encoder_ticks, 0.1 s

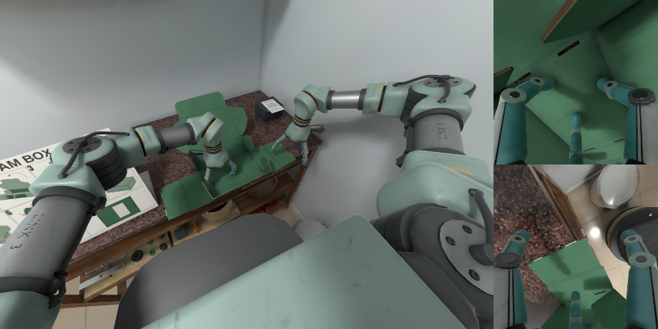R joints 96 65 -115 98 -114 82 62, 467 -417 869, 3 1 -100, -61 79 -1, 142, tips 0 -82 147, 72 41 147, -72 41 146. L joints 83 -4 -103 70 -118 90 53, 500 -92 837, -1 0 -100, 100 8 -1, 74, tips 0 45 146, 39 -22 146, -39 -22 146. Torso joints 368. Base. Head -24 51. Camera 92 -33 1397, 57 -25 -78, -41 -91 0
3143,2783,742,3163,754,2976,2755,142,0,-82,147,72,41,147,-72,41,146,2996,2002,875,2840,701,3077,2647,74,0,45,146,39,-22,146,-39,-22,146,368,0,0,2048,1773,2633

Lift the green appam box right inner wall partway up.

3099,2942,760,3223,791,2884,2749,142,0,-82,147,71,41,147,-72,41,146,2983,2001,868,2838,689,3064,2659,85,0,46,147,43,-25,148,-49,-23,148,368,0,0,2048,1773,2633
